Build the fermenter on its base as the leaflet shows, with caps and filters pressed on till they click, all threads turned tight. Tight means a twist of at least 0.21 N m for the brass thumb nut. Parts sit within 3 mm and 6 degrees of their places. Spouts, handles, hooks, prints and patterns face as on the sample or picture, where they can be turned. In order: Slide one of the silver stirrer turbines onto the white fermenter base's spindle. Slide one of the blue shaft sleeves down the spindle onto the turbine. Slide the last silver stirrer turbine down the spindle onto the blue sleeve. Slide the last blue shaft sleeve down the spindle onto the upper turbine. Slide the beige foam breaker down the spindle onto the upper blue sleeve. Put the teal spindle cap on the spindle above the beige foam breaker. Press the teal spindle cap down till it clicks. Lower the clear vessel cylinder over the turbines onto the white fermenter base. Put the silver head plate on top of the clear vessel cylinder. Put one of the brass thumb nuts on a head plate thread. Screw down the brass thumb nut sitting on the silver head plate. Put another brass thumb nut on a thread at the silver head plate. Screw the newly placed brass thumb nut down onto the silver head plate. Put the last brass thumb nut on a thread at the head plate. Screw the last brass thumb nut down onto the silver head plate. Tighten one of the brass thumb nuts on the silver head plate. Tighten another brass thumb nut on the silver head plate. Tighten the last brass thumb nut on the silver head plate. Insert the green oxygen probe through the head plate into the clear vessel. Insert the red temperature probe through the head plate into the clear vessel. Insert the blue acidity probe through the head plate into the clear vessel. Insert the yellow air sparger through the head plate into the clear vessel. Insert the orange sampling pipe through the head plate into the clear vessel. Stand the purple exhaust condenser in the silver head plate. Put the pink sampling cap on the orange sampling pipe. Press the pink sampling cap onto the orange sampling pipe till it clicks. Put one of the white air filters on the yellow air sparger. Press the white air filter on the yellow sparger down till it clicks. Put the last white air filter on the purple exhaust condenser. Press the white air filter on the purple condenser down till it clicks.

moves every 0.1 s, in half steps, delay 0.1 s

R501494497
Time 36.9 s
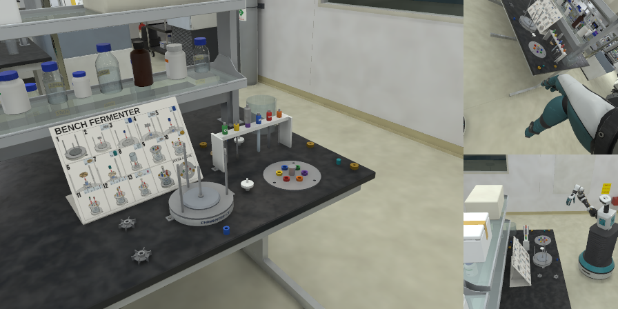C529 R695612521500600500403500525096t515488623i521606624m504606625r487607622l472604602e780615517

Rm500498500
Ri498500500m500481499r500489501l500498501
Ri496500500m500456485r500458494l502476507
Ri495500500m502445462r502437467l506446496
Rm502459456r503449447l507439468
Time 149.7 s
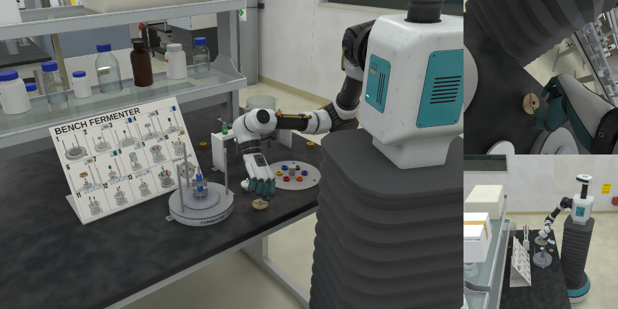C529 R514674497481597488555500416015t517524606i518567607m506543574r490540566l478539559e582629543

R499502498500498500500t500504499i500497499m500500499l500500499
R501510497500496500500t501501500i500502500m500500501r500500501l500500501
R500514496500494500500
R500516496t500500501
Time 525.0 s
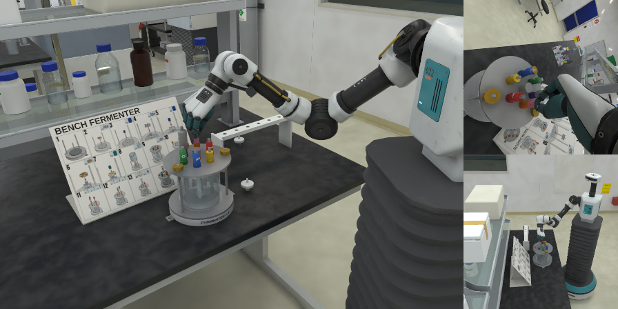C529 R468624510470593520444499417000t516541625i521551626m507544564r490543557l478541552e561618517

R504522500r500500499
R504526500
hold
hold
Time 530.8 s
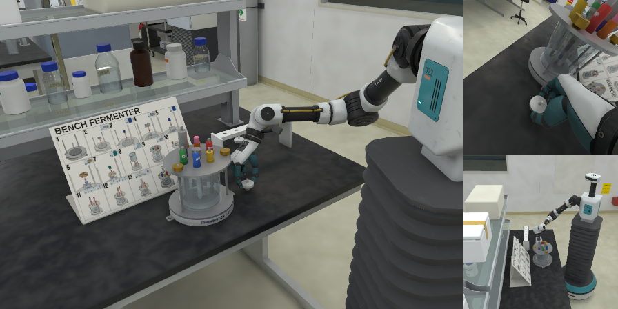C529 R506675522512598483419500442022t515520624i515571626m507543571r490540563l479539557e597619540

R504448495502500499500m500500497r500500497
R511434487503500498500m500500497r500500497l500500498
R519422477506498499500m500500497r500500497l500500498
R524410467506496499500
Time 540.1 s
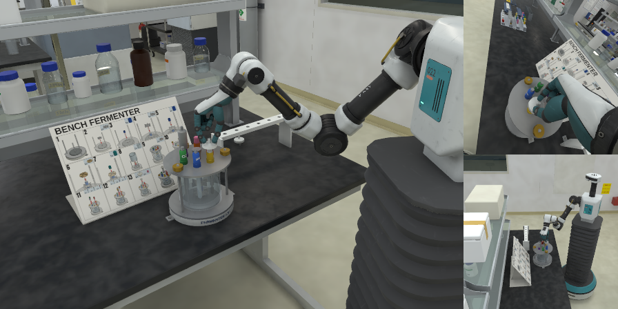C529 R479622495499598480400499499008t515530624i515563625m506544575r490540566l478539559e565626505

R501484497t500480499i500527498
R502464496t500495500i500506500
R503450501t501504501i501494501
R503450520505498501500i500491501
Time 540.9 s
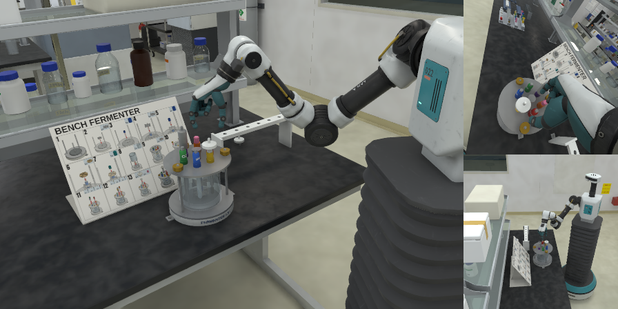C529 R478614507501599489400500495038t515510625i515583625m506544574r490540566l478539559e561619515

R482542598531482493500
R482542598531482493500
R485540598527482491500
R490540602524482490500
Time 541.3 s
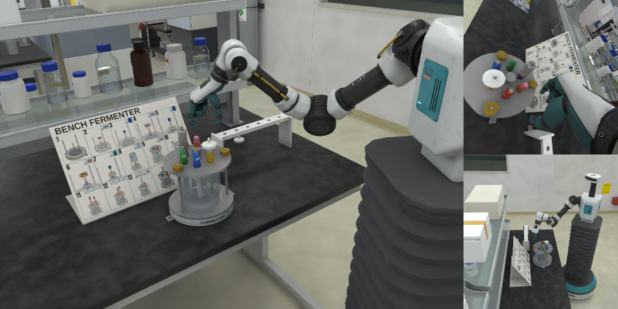C529 R474623528506599510402508484037t515511625i515583625m506544574r490540566l478539559e561615522

R493536605520482490500
R500534608514486492500
R505536609509488495500
R515540606
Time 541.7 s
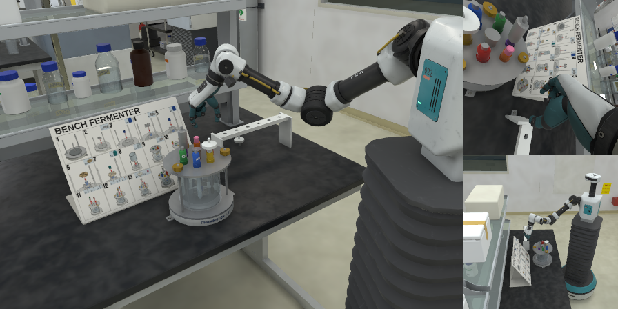C529 R473631550512597523405517474037t515511625i515583625m506544574r490540566l478539559e561609529

R523542603
R533546597499504503500
R541550594500510504500
R548552590500518507500
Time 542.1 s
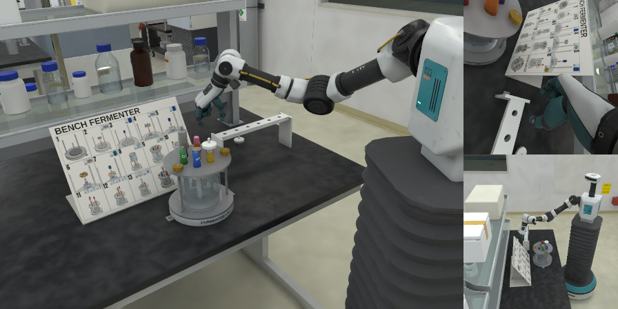C529 R477640568511597523405517473037t515511625i515583625m506544574r490540566l478539559e565605536

R553552587501524509500
R557552582502530511500
R557550578503536512500
R552544574503538512500
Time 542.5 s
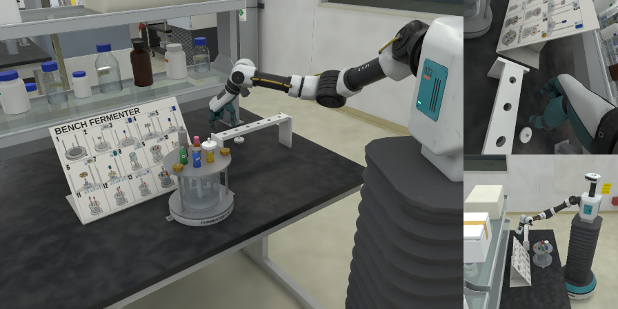C529 R486651587510597522402512488037t515511625i515583625m506544574r490540566l478539559e577604545

R546540568503536512500
R538536559505534511500
R532534549503530510500
R524528535502522508500
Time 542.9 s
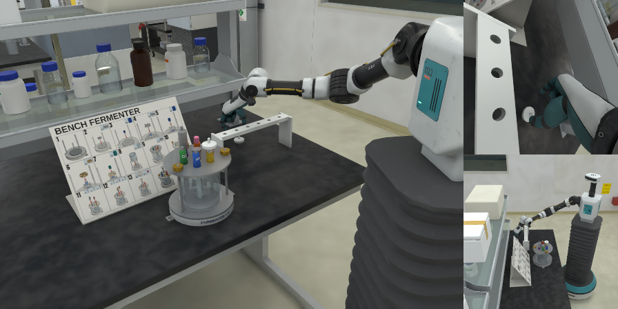C529 R496661602507597521401503516037t515511625i515583625m506544574r490540566l478539559e587605549

R519526524503516505500
R511516510
hold
R501496497
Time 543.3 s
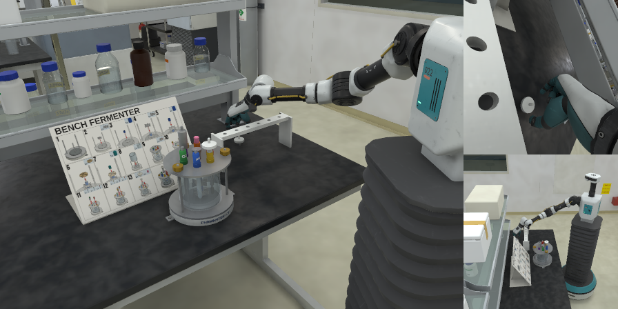C529 R499666607506597522403500525037t515511625i515583625m506544574r490540566l478539559e587606548

hold
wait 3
R501494497500502500500
hold
hold
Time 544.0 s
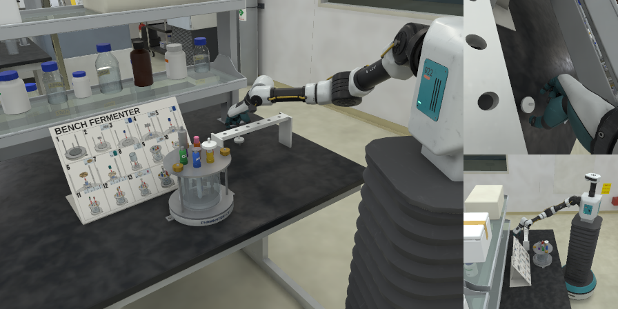C529 R499666607506597522403500526037t515511625i515583625m506544574r490540566l478539559e587606548

hold
R501510495
R501524495
R501532495
R500530496
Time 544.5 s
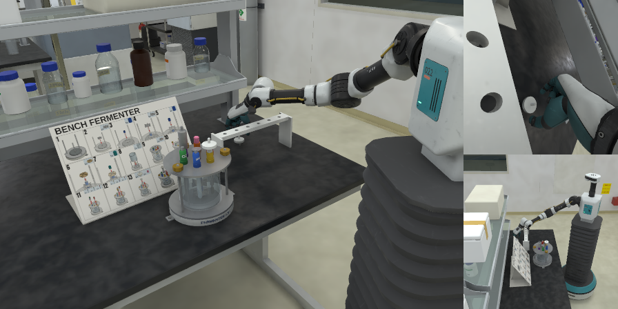C529 R499669607506597522403500526037t515511625i515583625m506544574r490540566l478539559e585608546

R502528496
R502522496
R502512496
hold
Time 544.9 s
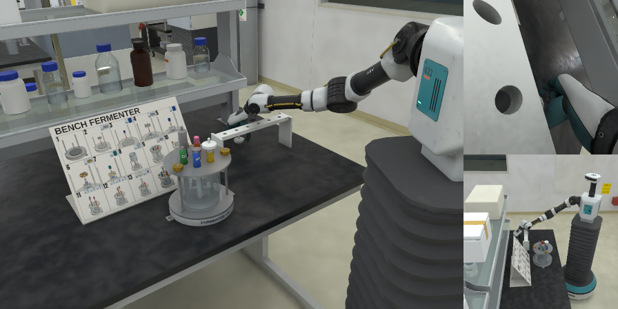C529 R499675607506597522403500526037t515511625i515583625m506544574r490540566l478539559e582610543

hold
hold
Rt500503500i500495500
hold
Rt500503500i500495500
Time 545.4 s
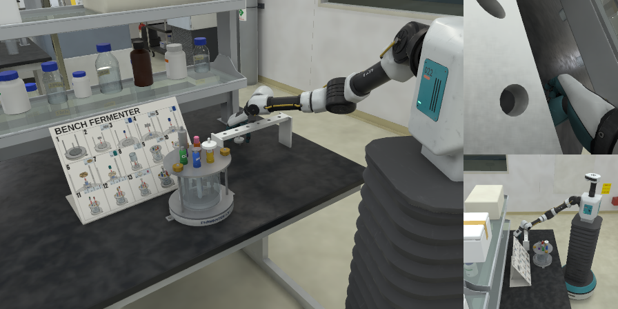C529 R498675606506597522403500526036t515511625i515582625m506544574r490540566l478539559e582610543

Rt500503500i500495500
Rt500504500i500495500
Ri500495500
Rt500504500i500495500
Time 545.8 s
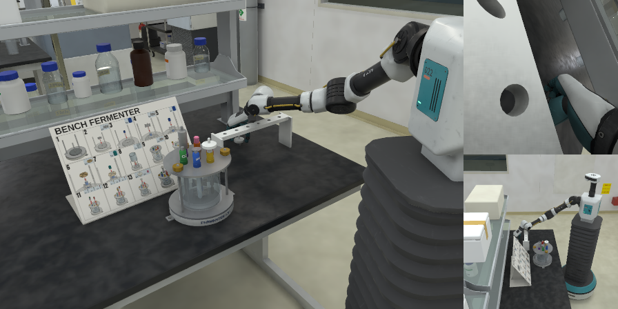C529 R498675606506597522403500526028t515516625i515574625m506543574r490540566l478539559e582610543

Rt500505500i500495500
Ri500494500
Rt500504499i500496499r500500499
Rt501509498i501491498m500500497r500500497l501500498
Rt501515497i502486496
Rm500500497r500500497l501500497
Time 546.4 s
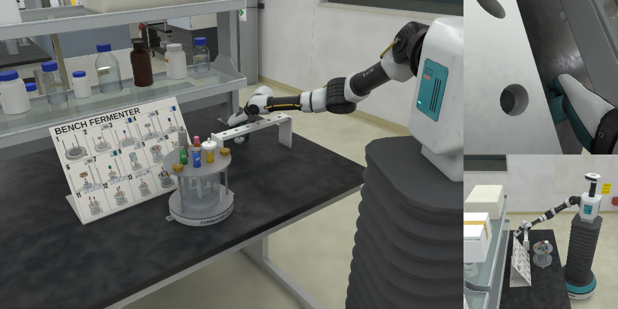C529 R498675607506597522403500526023t515519624i515571625m506544573r490540565l479539558e582610543

Rt501515497i502485496m500500497r500500497
Rm500500497l500500498
Ri501486497m500500497r500500497l500500498
Rm500500497r500500497l500500498
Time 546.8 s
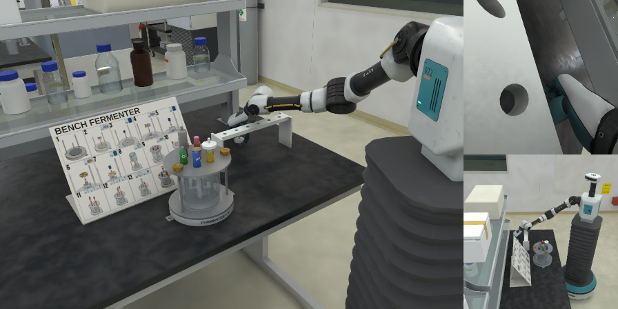C529 R498675607506597522403500526023t515519624i516570625m506544569r491540561l479539556e582610543

R503492498
R503474498m500500497r500501497l500501498
R500454496
R485440483500508500500i502485496m500500497l500501498
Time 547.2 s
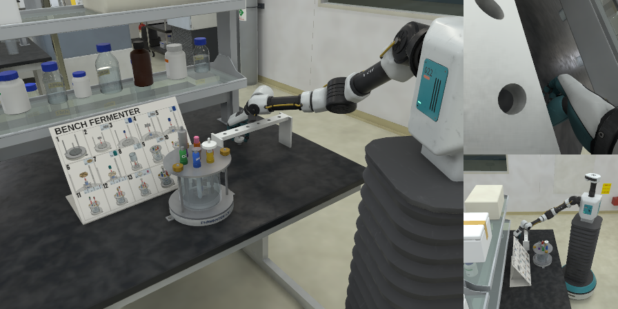C529 R499673607506597522403500526022t515519624i515571625m506544566r491541558l479540553e584609545

R470440469498518501500m500501498r499501499
R452444452498530501500
R441450442501536502500m500501499r499501499l500501499
R438454437503540501500
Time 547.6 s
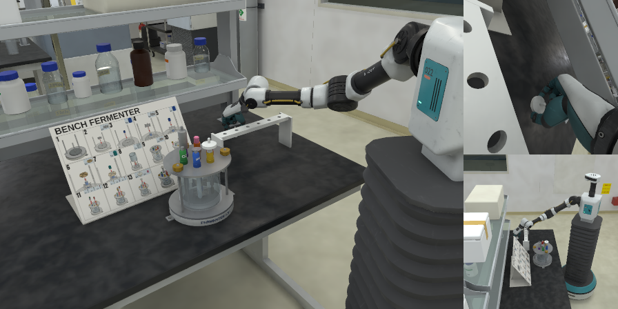C529 R492662600508598520408500539023t515519624i515570625m506544563r490542557l478541552e579611541

R438454437504540502500
R437448435504540502500
R438438432503538501500
R440430429500534500500
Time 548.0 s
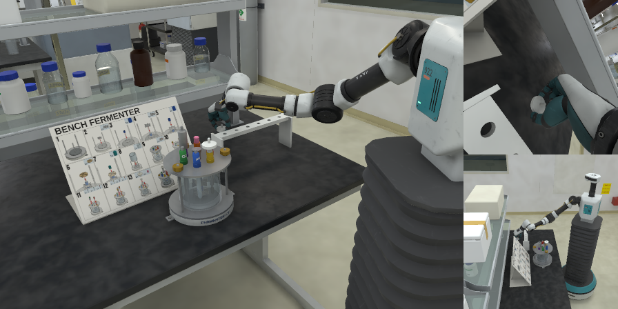C529 R479653588512597519422497563023t515519624i515570625m506545563r490542556l478542551e563612528

R444424424497528499500
R455426418497520499500
R465428411500512500500
R475432405500508500500
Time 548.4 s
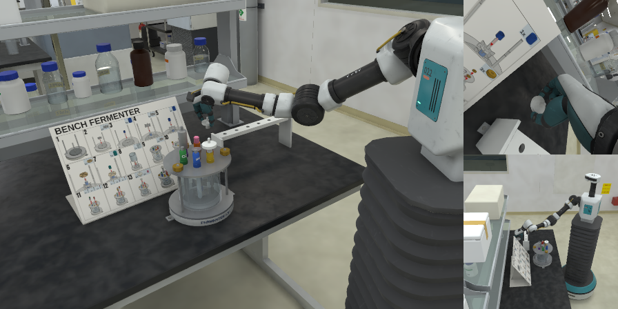C529 R468639572516598515435499576023t515519624i515570625m506545563r490542556l478542551e550607516

R481434399
R484436397
R486438396500496500500
R488440395499494498500
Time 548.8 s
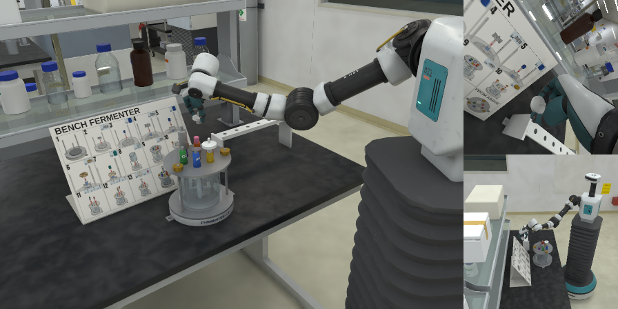C529 R464627553516598515437498577023t515519624i515570625m506545563r490542556l478542551e544606505

R489440394499492498500
R492440395501490497500
R495440395501490497500
R494442394499488498500
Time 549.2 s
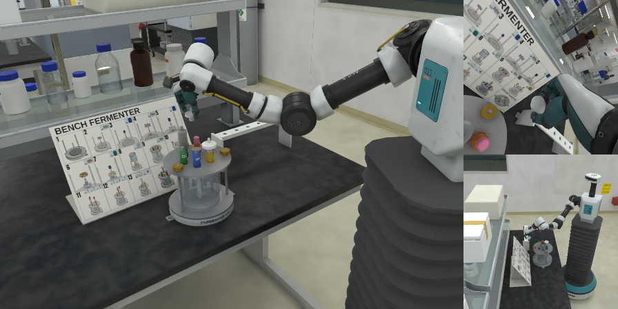C529 R461615532516597516432499573023t515519624i515570625m506545563r490542556l478542551e540604491

R493446396499486498500
R496456404499486498500
R497464415500488500500
R499482433500490500500
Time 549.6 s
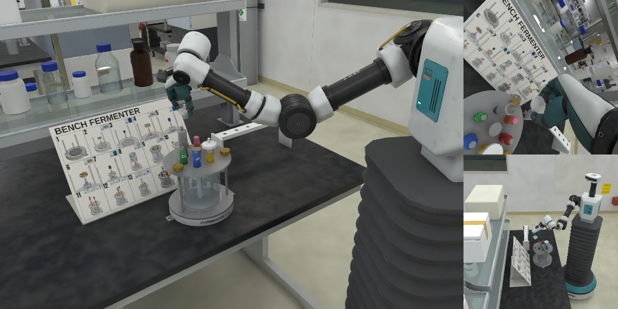C529 R460606512515597517426500567023t515519624i515570625m506545563r490542556l478542551e538600479

R498496450500492500500
R499502472
hold
hold
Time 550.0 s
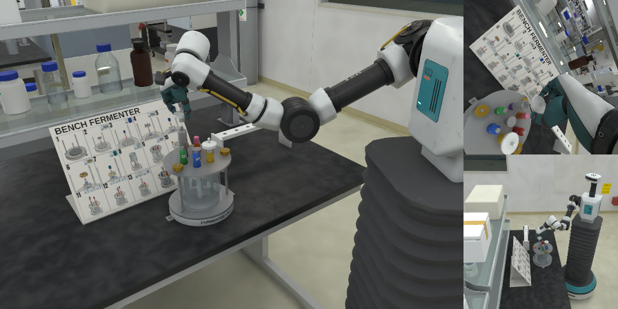C529 R459606504515597518423500564023t515519624i515570625m506545563r490542556l478542551e538600475

hold
R503496498
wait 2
R503498498
hold
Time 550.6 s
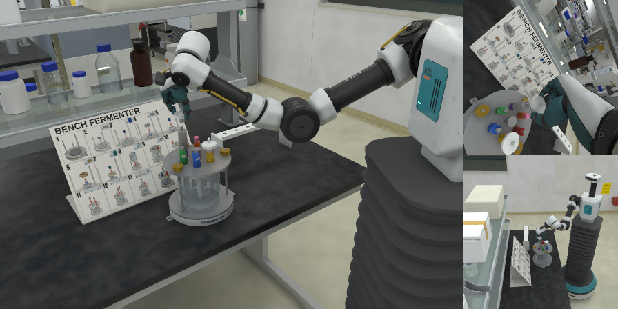C529 R459606504515597518423500564023t515519624i515570625m506545563r490542556l478542551e538600475

Rt500515498r500501499
hold
hold
hold
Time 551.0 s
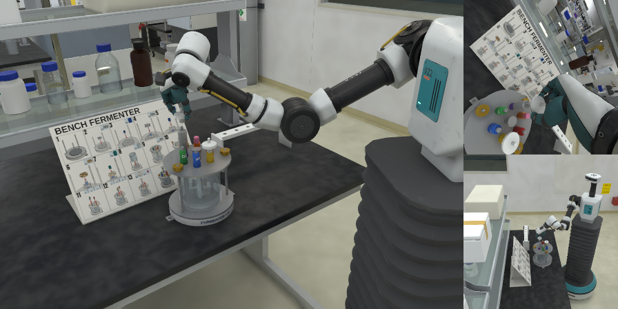C529 R459606504515597518423500564023t515519625i515570625m506545563r490543556l478542551e538600475

R503500498
R502504499
R501506497
R501506497
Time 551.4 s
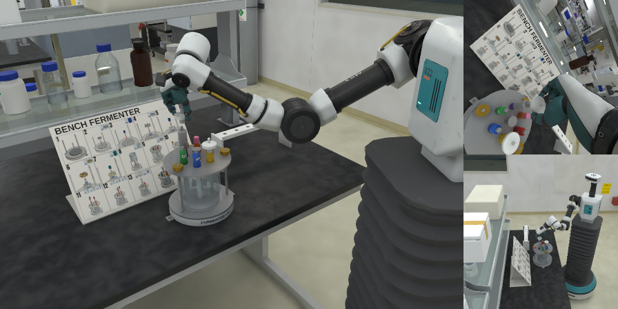C529 R459607504515597518423500564023t514519625i515570625m506545563r490543556l478542551e538601475

R501506497
R502506499
R502506499
R503506498
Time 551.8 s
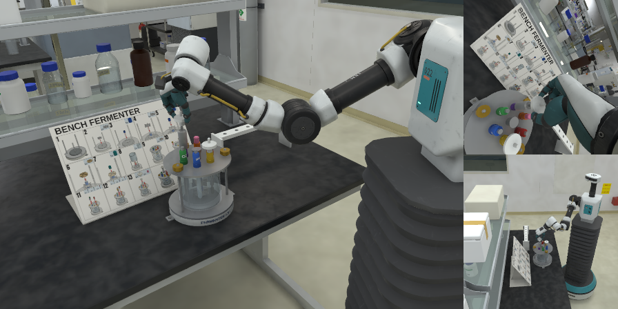C529 R459609504515597518423500564023t514519625i515570625m506545563r490543556l478542551e539602475

R503506498
R503506498
R503506498
R503506498
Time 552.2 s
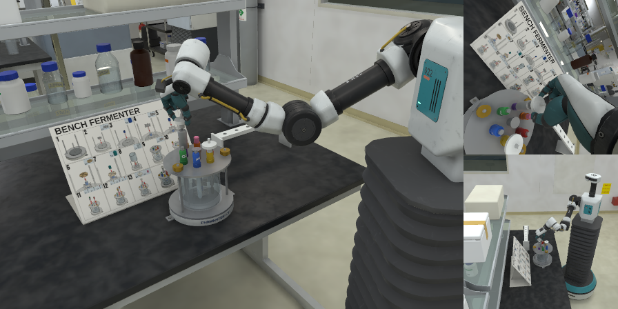C529 R459611504515597518423500564023t514519625i515570625m506545563r490543556l478542551e539603475

R502506496
R502504496
hold
hold
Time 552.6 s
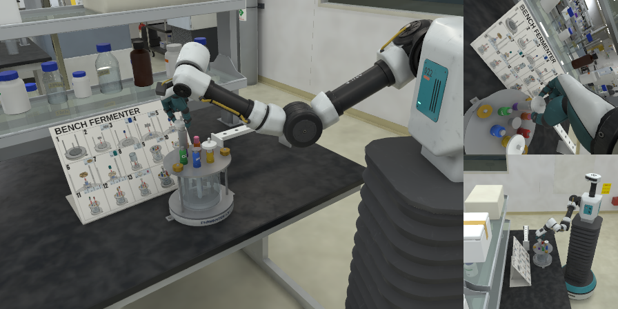C529 R459612504514597518423500564023t514519625i515570625m506545563r490543556l478542551e540603475

R503498498t501508499i501493499
R503494498t501500500i500499500
Rt500498500i500502500
Rt500496500i500504500
Rt499496500i500504500
R503494498t500497500
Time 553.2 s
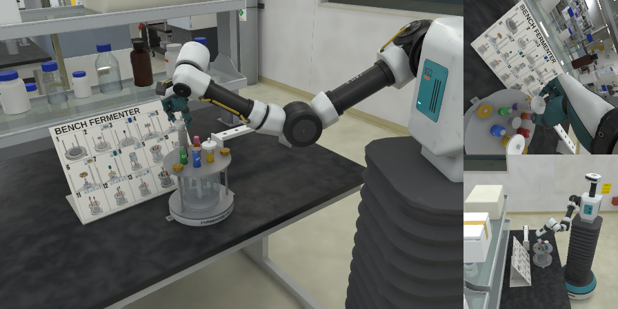C529 R459612504515597518423500564027t514517625i515573625m506545563r490543556l478542551e540603475

R503482498t500499500i500503500m500499505r500500503l500499504
R503472498t501501500m500499506r500499503l500499503
R503474498m500500506r500498507l501498506
Ri500501500m500500506r500499503l501499503
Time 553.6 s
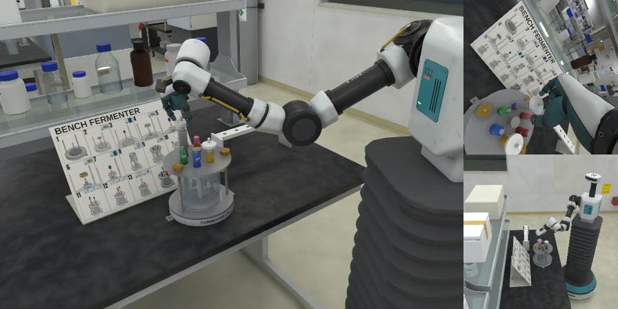C529 R459609504514597518423500564031t515515625i515577625m506544568r490542558l478541554e539602475

Rt500501500m500500505r500500502l500500503
Rm500500504r500500502l500500502
Rm500500502
Rt500512500i500488500r500499504l501499502
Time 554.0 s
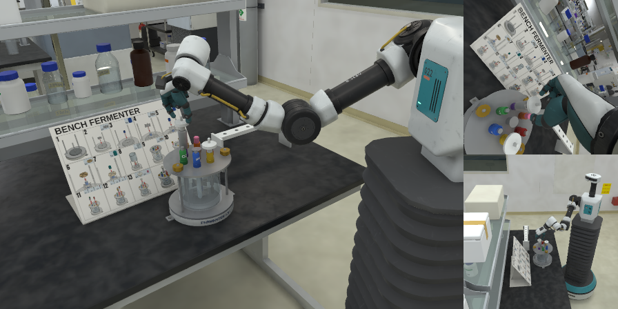C529 R459608504515597518423500564030t515515625i515578625m506544573r490541563l478540558e539602475

R503496498t500513500
Rt500512500i500488500
Rt500503499i500497499
Rt501507498i501492498m500500499r500500499l500500499
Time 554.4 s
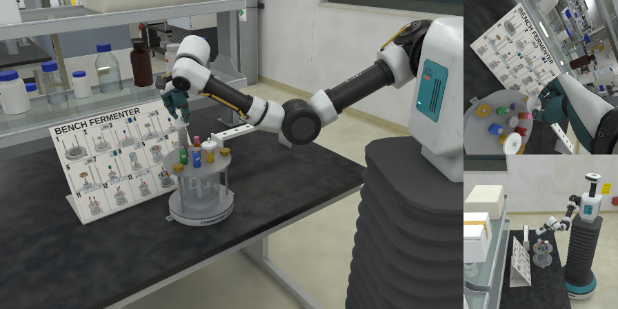C529 R459608504515597518423500564011t515528625i515565626m506544574r490540566l479539559e539602475

Rt500501500i500498500m500500501r500500501l500501500
Rt500505499i500494499m500500499r500500499l500500499
Rt500508498i501492498m500500497r500500497l501500498
Rt500501500i500501500m500500501r500500501l500500501
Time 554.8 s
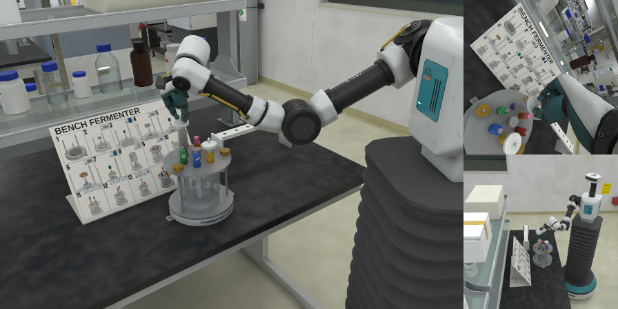C529 R459608504515597518423500564006t515531624i515562625m506544574r490540566l478539559e539602475

Rt500503500i500498500m500499500r500501500l501500500
Rt500497501i499504501m500500502r500500502l500500502
Rt500504499i500496499m500500499r500500499l500500499
R503500498t500500501i500501500m500500501r500500501l500500501
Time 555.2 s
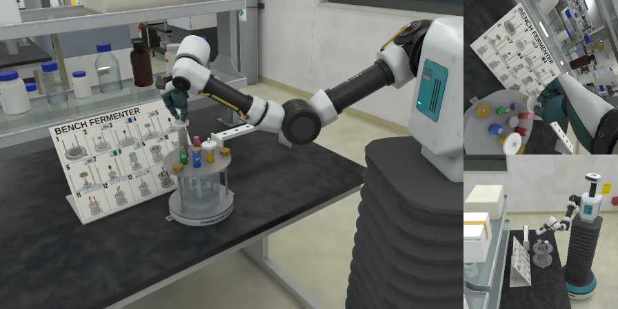C529 R459608504515597518423500564000t515536623i516558624m506543573r490540565l479539559e539602475

R503504498t501505499i501496499m500500499r500500499l500500499
R503510498t501509497i501492498m500500497r500500497l501500497
R503514498l501500497
R503518498t501506498i501494498m500500497r500500497
R503522498t500503499i500496499m500500497r500500497l501501498
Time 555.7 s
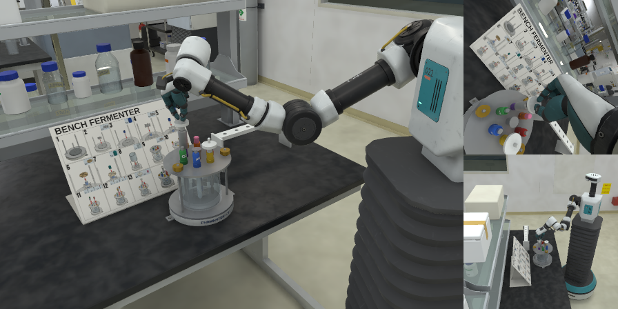C529 R459608504513597518423499564000t515538623i516557624m506543571r490540563l479539557e539602475

R503524498t500501500i500498500m500500497l500500498
Rt500500501i500499500m500500497r500501498l500501498
R503522498t500499501i500501501
Rt500498501m500500501r500501500l500501501
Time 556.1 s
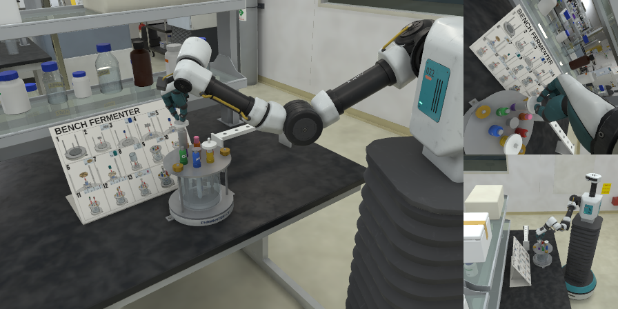C529 R459608504513598518423498564000t515538623i516558624m507544567r490541560l479540554e539602475

Ri500502501m500500502r500500502l500500502
R504520500t500497501
R503512498t500495501i499505501m500500502r500500502
R503502498t500489501i499510501m500499503r500500502l500499503
R503494498t500487501i499513501m500499504r499500503
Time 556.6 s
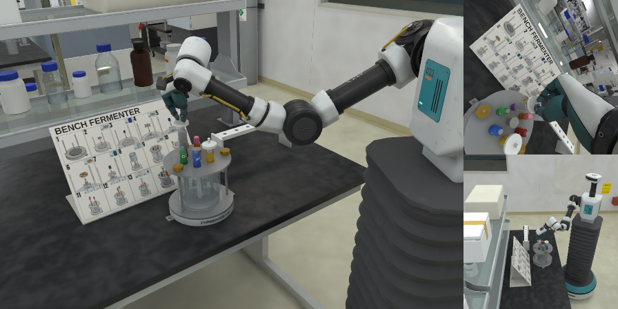C529 R459608504514597518423499564004t515533624i516560625m507543570r490541562l479540556e539602475

R503484498t500490500i499512500
R503466498i500508500m500500502r500500502l500500502
R505448497i500502500m500501502r500500502
R504434495l501500501
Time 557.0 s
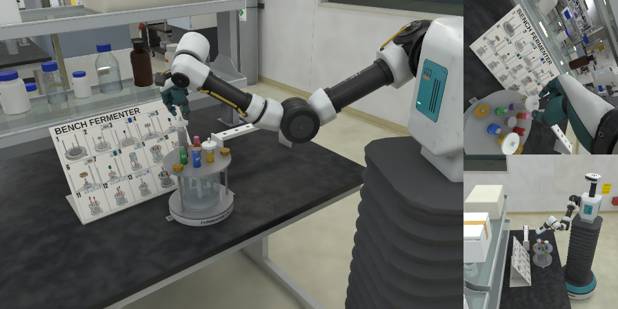C529 R459603504515597518423500564019t515523624i515572625m507543573r490541565l478539559e537599475

R502426496
R502422499
R503426498
R503436498
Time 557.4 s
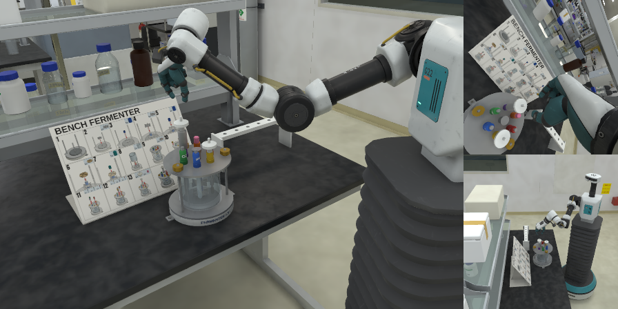C529 R459589504514597518423500564020t515523624i515572625m507543574r490541566l479539560e533590475

R503448498
R503468498
R503486498
hold
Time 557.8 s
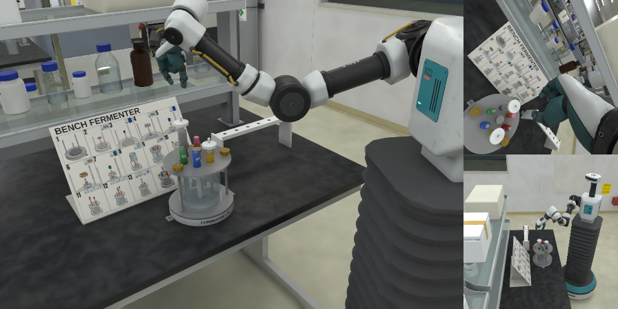C529 R459583504515597518423500564020t515523624i515572625m507543574r490541566l479539560e531586474

hold
hold
hold
hold
